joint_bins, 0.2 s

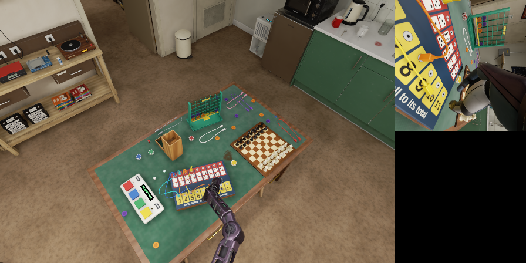R joints 95 76 -122 67 43 -52 40, 423 -671 110, -34 -53 -78, 84 -54 1, 12, tips 13 22 105, 13 57 105, 6 37 62, -8 34 55, -18 34 49. Torso joints 604. Base. Camera 118 -179 1472, 43 -40 -81, -68 -73 0

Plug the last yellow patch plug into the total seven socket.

129 129 128 130 127 127 128 39 128 128 128 128 128 128 128 128 128 128 128 128 128 128 128 128 124 139 132
